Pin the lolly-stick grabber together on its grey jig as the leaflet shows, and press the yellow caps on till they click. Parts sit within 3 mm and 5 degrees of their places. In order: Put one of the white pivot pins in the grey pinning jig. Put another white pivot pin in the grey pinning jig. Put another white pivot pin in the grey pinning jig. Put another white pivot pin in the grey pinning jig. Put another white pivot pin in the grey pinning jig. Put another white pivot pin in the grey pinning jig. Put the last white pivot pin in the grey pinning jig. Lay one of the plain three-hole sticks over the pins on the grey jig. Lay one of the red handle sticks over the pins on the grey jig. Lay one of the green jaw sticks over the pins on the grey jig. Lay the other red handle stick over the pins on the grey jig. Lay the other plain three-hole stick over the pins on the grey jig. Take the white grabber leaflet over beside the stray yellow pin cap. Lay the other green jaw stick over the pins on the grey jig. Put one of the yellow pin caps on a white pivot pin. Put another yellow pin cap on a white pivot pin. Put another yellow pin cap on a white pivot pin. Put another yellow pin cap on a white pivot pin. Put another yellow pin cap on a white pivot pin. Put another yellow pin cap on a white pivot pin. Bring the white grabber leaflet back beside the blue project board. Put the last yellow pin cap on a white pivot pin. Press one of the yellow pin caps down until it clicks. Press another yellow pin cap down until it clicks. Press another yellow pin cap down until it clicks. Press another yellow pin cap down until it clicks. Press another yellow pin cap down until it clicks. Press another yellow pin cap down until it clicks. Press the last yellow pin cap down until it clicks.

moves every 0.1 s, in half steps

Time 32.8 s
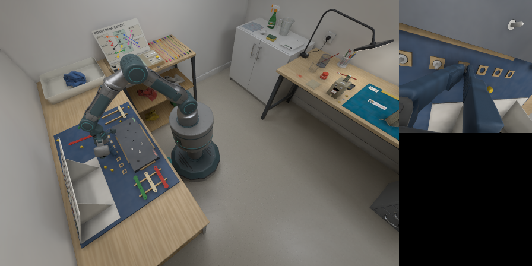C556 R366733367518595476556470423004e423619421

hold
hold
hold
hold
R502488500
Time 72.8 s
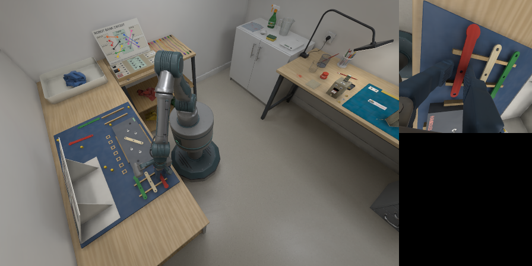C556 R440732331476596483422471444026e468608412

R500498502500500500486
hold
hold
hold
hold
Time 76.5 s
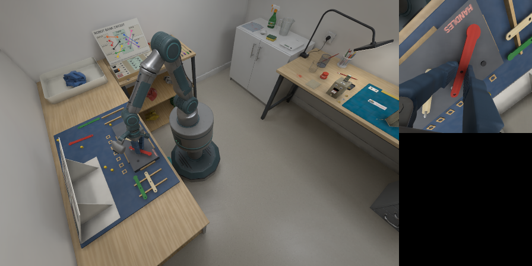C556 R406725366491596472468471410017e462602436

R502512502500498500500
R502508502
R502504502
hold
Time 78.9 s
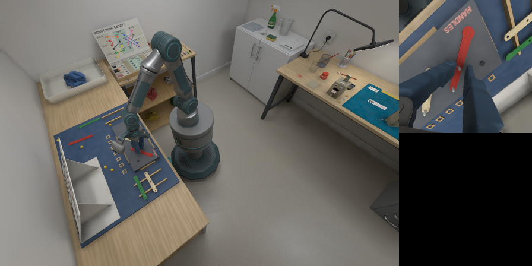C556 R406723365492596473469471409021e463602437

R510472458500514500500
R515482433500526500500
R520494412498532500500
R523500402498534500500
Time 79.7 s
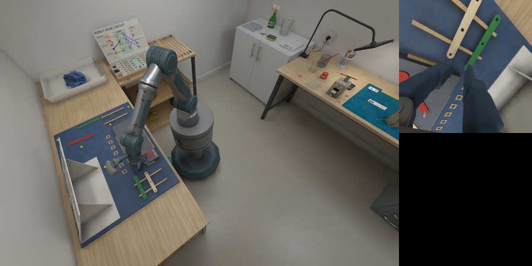C556 R413721330481596479435471430026e459607418

R519502419498530500500
R515502431498528500500
R513504448498522500500
R511508460498514500500
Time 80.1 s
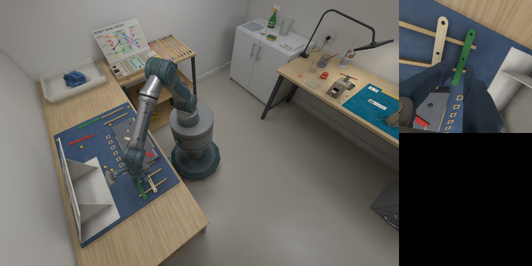C556 R416722317477596483423471443026e459612406

R505508475
R502508488
hold
hold
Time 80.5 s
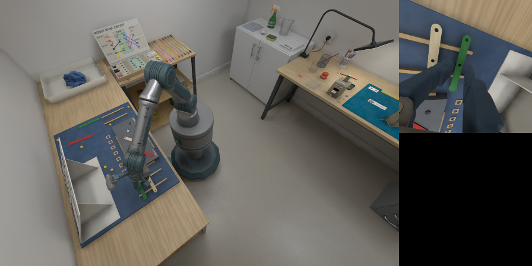C556 R416724314477596483423471444026e458614402

hold
hold
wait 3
R498508502
R498518500500502500500
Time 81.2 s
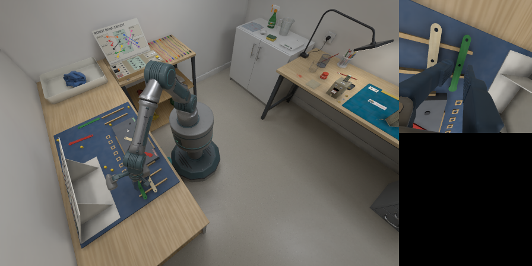C556 R416725314477596483423471444026e458614402

R496528501
R498528500
R498524502
R500516502
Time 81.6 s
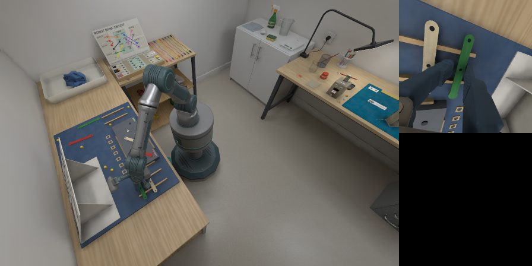C556 R415731313476596483422471444026e457616399

R500510502
R500506502
hold
hold
R501498504500500500486
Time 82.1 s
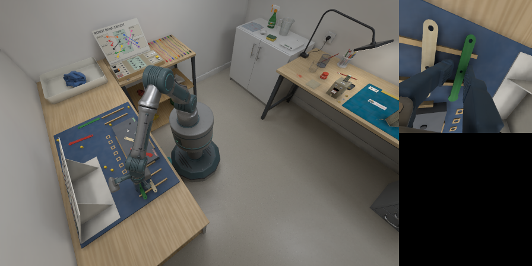C556 R415732313476596483422471444026e456616398

hold
hold
hold
hold
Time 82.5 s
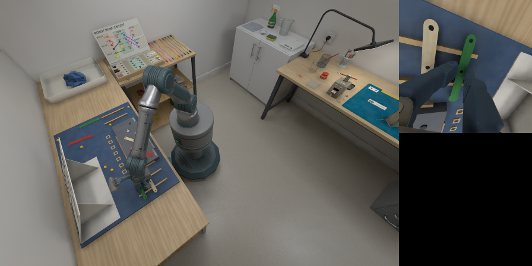C556 R415732313476596483422471444017e456616398

R500496502500500500493
hold
hold
hold
R500484502
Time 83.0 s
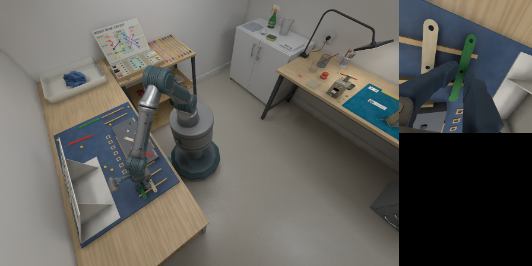C556 R415732313476596484422471444017e456616398

R499472508
R488458532500494500500
R476454560500490500500
R464462586500484500500
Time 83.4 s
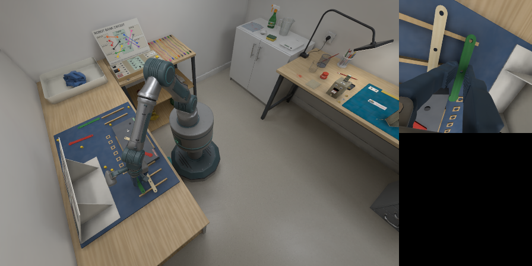C556 R412725321477596482425471441017e457612405

R459478599500482500500
R456488603500480500500
R456488605500480500500
R455488607502482500500
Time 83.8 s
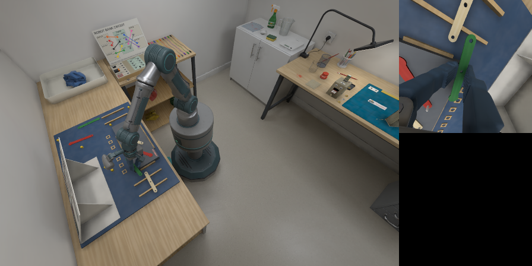C556 R403722342481596478434471431017e457606420

R455488607502482502500
R456490605502480502500
R456490605502480502500
R456488605502480500500
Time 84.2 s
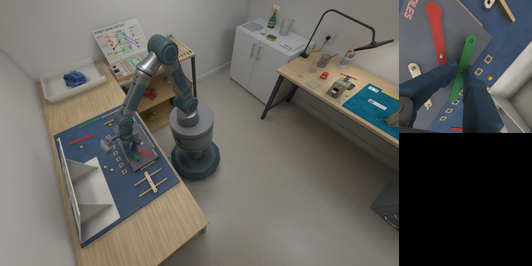C556 R394720363483596476445471422017e459603432

R456488605502482500500
R456490605502482502500
R456490607502480502500
R456490605502480502500
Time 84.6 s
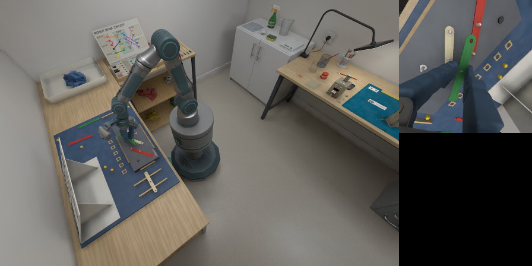C556 R386718384487595473456470415017e461602440

R458490601502482500500
R462496590502482500500
R469500579502482500500
R476510560502488502500
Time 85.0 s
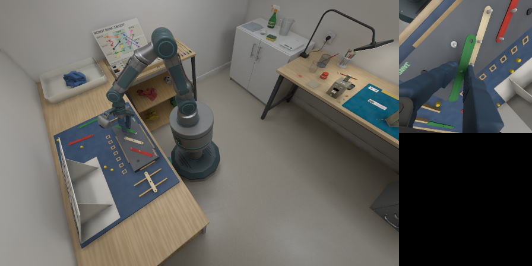C556 R378718402490595471467470410017e459602444

R482518543502494502500
R491520523502498500504
R497516510
R500508502
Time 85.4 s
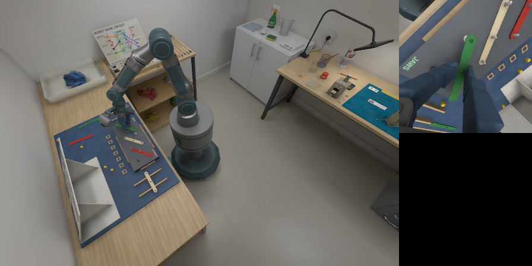C556 R376722406491596472469470410017e456603444

hold
hold
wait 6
R504498497
hold
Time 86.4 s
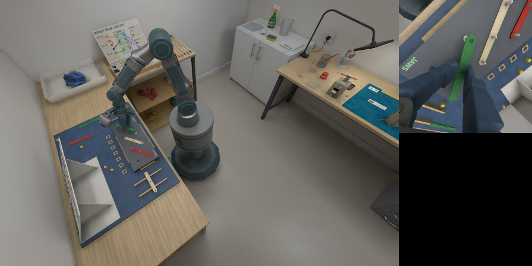C556 R376722406491596472469470410017e455603444

R504498499
hold
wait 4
R502504500
R500510500
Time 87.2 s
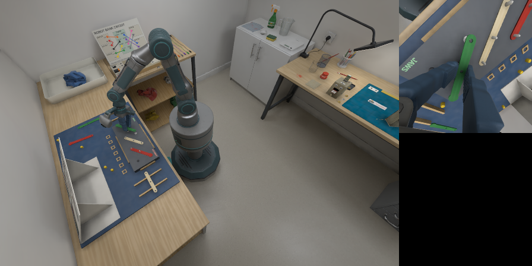C556 R377723406491596472469470410017e455603444

R500514498
R502516500
R502514500502500502500
R502512502
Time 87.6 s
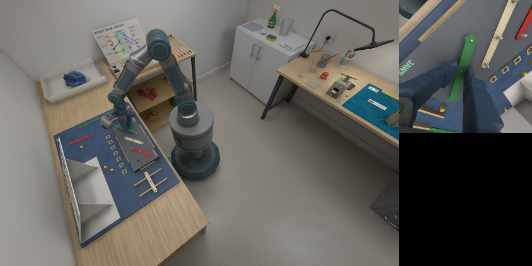C556 R376726406491596472469471410017e453603443

R502506500
R502504500
hold
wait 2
R502498502500500500510
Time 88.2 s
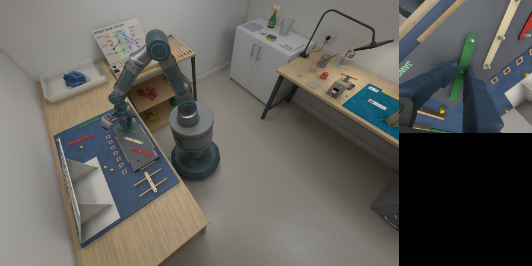C556 R376728406490596473469471409017e452604443

R502498502500500500505
hold
hold
hold
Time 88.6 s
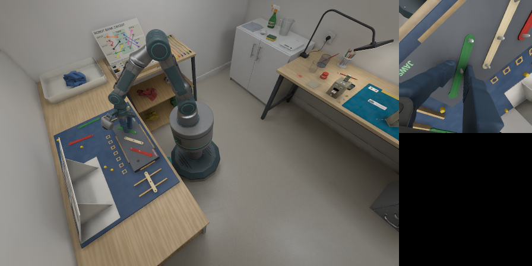C556 R376727406490596473469472409022e452604443

hold
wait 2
R502488500
R500474498
R492462499
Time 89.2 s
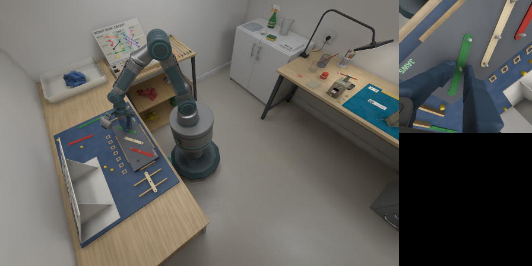C556 R376724406490596473469471409022e453603443

R476464499498498502478
R443476498502484514500
R413490496504470528500
R392498493503464536500
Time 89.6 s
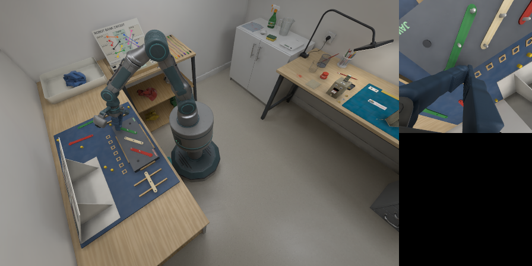C556 R363720405483595473485470406000e450604442

R384502494501464538500
R380502495499464536500
R380502495497464537500
R382502492495464537500
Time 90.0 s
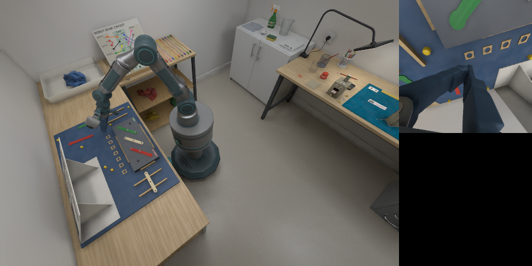C556 R338721404468588465517469406000e437608441

R386502492493466537500
R396502492493468533500
R410502494490470530500
R430504494491476525500
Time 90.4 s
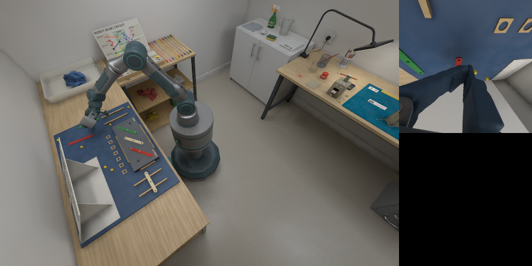C556 R318723403460578452544471415000e422616443

R449506495493482519500
R469508496
R484508498
hold
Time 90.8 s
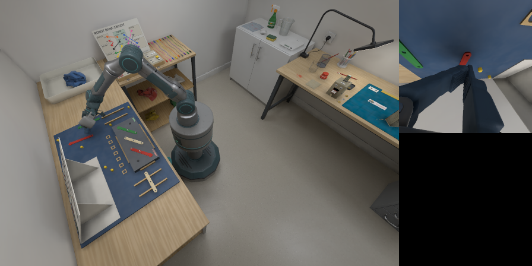C556 R312725402458575448550471419000e415620443

hold
hold
hold
R502498500
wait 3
R502506500
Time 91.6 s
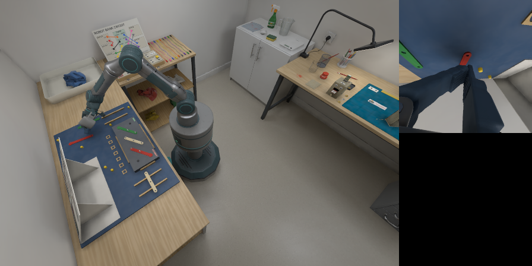C556 R311725402458574448550472418000e415620443

R502514498
R503522495
R503522495
R504520497
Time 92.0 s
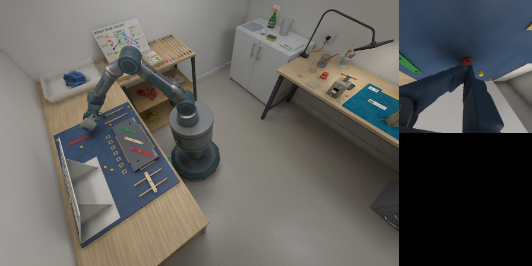C556 R311729401458574448550472418000e413622443

R502514500
R502508500
R502504500
hold
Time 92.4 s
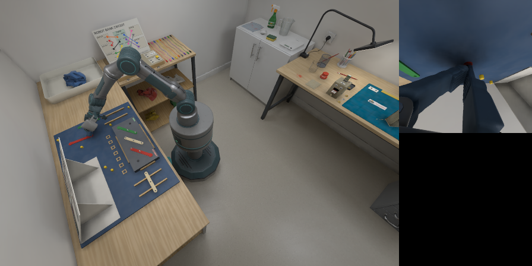C556 R311732401458574448550472418000e412623443

hold
hold
R497500505
R489500508
R476498516
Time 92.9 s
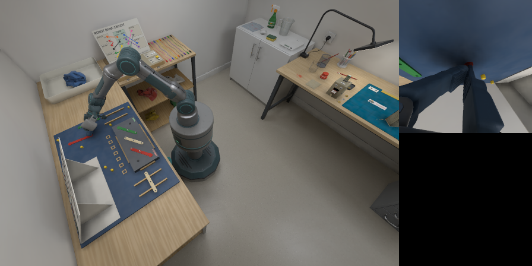C556 R310732402458574448550471418000e411623443

R467498521
R465498523
R471498520
R480498515
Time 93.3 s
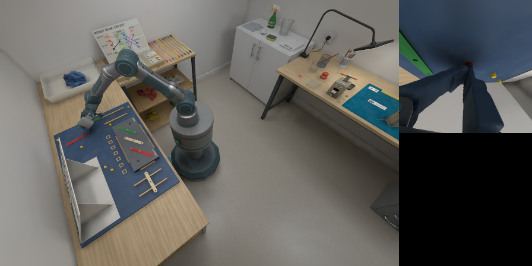C556 R303732407458574448550471418000e407627445

R487498508
R494498503
hold
hold
hold
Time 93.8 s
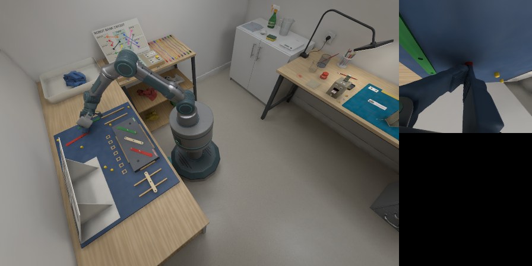C556 R301732407458574448550471418000e406628446

hold
R497498505
R491498509
R489498522
R493498533
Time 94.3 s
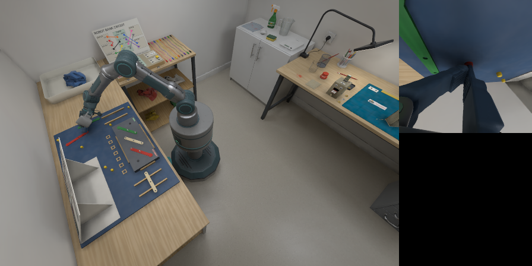C556 R300731409458574448550471418000e405629447

R510498543
R533498546
R551498547
R557498545
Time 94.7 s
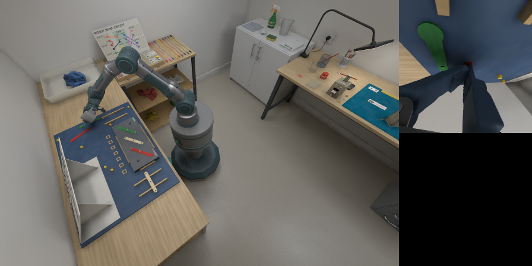C556 R304731419457574448550471419000e408626451

R559500544
R560500542
R560500542
R560498540
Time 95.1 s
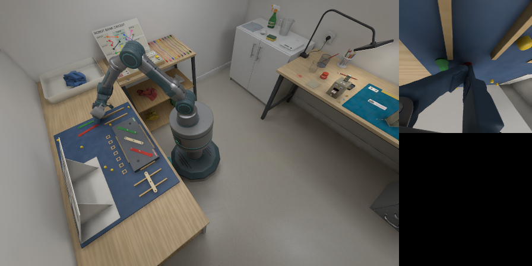C556 R316731427457574448550472418000e415621455

R558500540
R558500540
R560498540
R560500542
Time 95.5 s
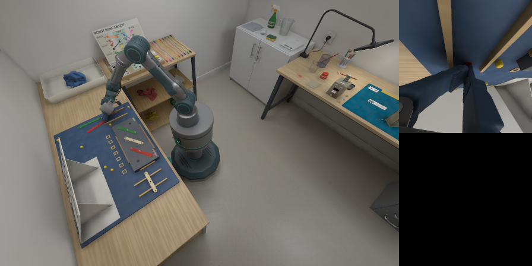C556 R328731436457573448550471418000e422616458

R560500540
R560500540
R560498540
R560498540
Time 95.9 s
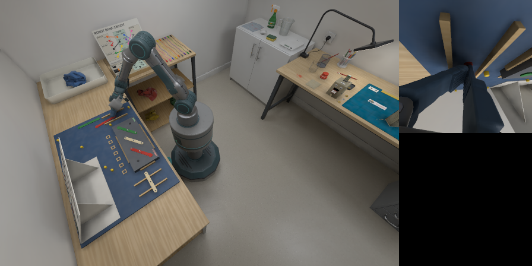C556 R339731444457574448550472418000e429613462

R560500538
R560500538
R560500538
R560500540
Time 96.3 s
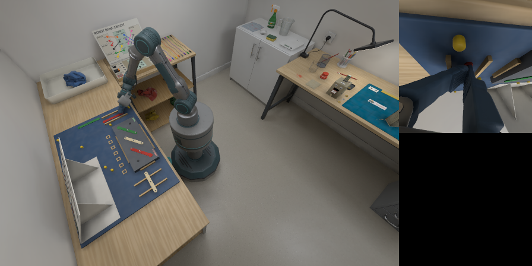C556 R350731451457574448550472418000e435610464

R560498540
R562498538
R562500538
R560500536
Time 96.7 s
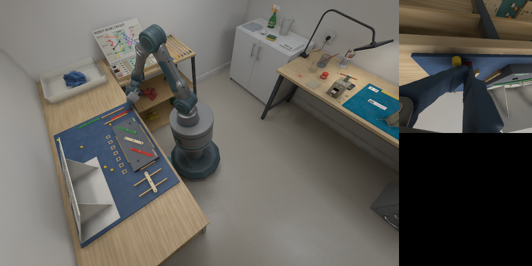C556 R362731459457574448550472418000e442608467

R555502535
R551498531
R542498526
R533498520
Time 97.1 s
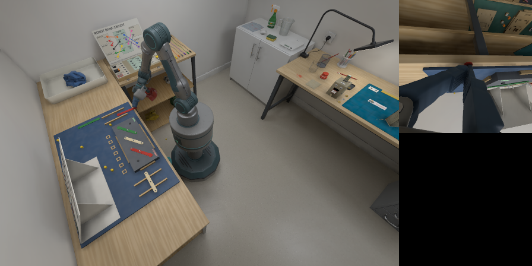C556 R374731466457574448550472418000e447607468

R522498513
R513498508
hold
R504498501
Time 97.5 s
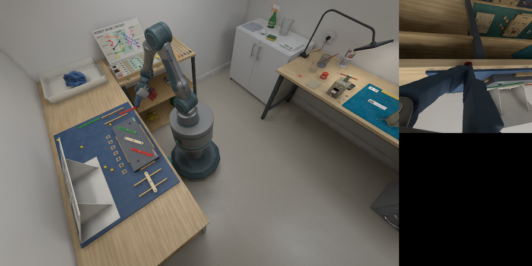C556 R376732468457574448550472418000e448607469

hold
hold
hold
hold
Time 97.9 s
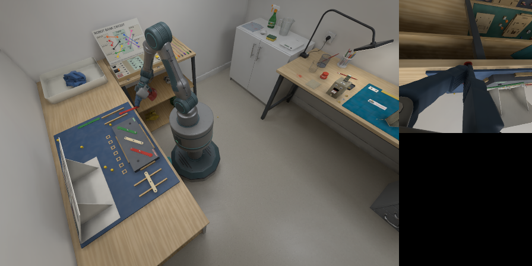C556 R377732468458574448550472418000e448606469

hold
hold
hold
hold
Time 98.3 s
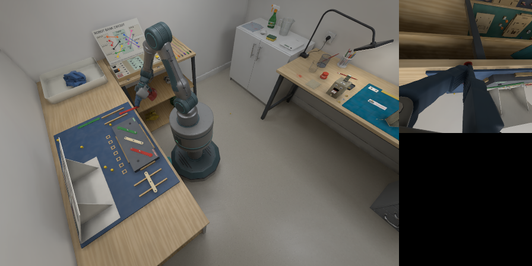C556 R377732468458574448550472418000e448606469

hold
hold
hold
hold
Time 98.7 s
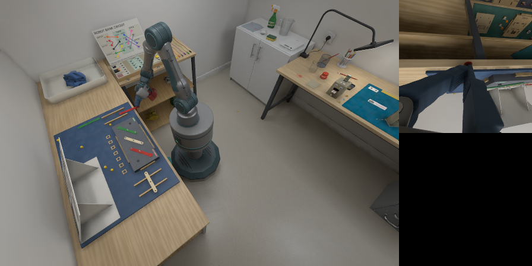C556 R377732468458574448550472418000e448606469

hold
hold
hold
hold
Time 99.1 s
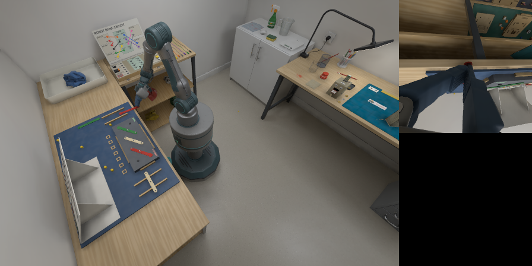C556 R377732468458574448550472418000e448606469

hold
hold
hold
R502486498
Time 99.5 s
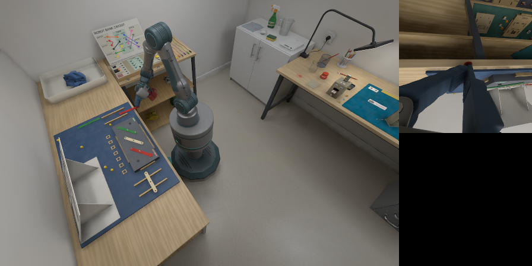C556 R377732468458574448550472418000e448606469

R502474498502498498526
R501472492507494489500
R498480488513490476500
R500490486521482461500
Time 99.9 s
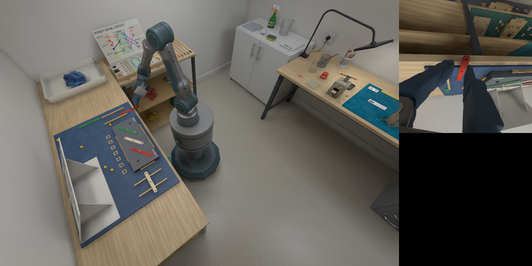C556 R376728467463578449551471419025e451605465

R503494490528478452500
R505498493530478451500
R503498495528480458500
R504498497526484468500
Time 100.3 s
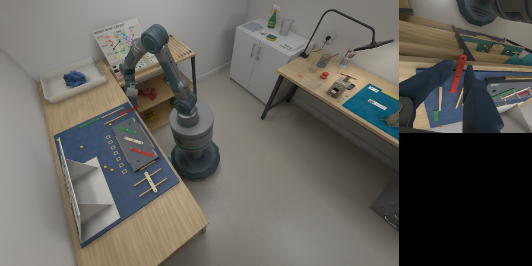C556 R377727465501593464553469421026e444606461

R504496497521488475500
R504496497514492484500
R502498498509494489500
hold
